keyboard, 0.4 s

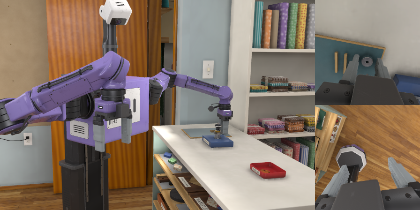R -120 274 953, 0 100 0, -61 0 -80, 94. L 380 475 1928, 0 100 0, 19 0 -98, 40. Base. Camera 506, 0 17 99, 100 -1 0

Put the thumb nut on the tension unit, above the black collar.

L> f1 w1 x24
